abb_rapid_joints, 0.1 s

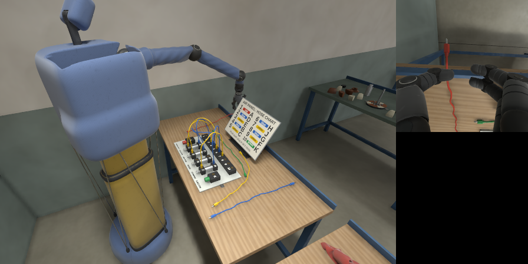R joints -27 88 -117 54 59 18 -35, -222 -1101 935, 0 0 -100, -90 43 0, 31, tips 0 -27 159, 15 26 160, -15 26 160. Torso joints 924. Base. Camera -1072 355 1847, 56 -60 -57, -74 -67 -2
MoveAbsJ [-27.3,88.1,-117.4,53.9,58.8,17.9,-35.3], vmax, fine, tool0;
g_MoveTo 31.0;
Set_thumb [0.0,-27.5,158.7];
Set_index [15.2,26.0,160.1];
Set_middle [-15.2,26.1,160.1];
Set_torso [923.8];
Set_base [0.0,0.0,0.0];

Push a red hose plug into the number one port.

MoveAbsJ [-26.1,88.7,-116.8,54.2,55.8,18.9,-36.4], vmax, fine, tool0;
g_MoveTo 30.9;
Set_thumb [0.0,-27.1,159.1];
Set_index [15.2,25.8,160.0];
Set_middle [-15.2,26.4,160.2];
Set_base [-0.1,-0.2,0.0];
